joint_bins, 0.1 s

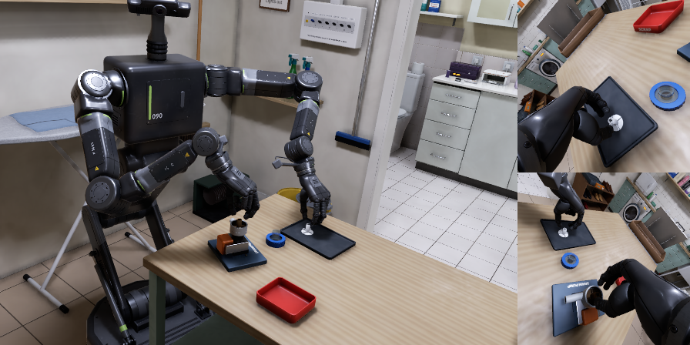R joints 44 13 -40 107 33 -92 16, 471 -6 936, 0 0 -100, 80 60 0, 22, tips 15 28 124, 24 65 125, 6 65 125, -10 40 66, -21 39 60. L joints 95 55 -120 107 43 -44 74, 504 256 854, 0 0 -100, -100 8 0, 24, tips 15 -27 124, 24 -67 125, 6 -66 125, -10 -40 66, -21 -39 60. Torso joints 309. Base. Camera 1329 -766 1541, -67 63 -39, 66 75 9

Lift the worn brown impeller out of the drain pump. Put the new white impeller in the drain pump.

126 129 127 127 127 131 127 59 128 128 128 128 128 128 128 128 128 128 128 128 128 128 128 125 127 128 126 126 129 129 62 128 128 128 128 128 128 128 128 128 128 128 128 128 128 128 128 128 128 128
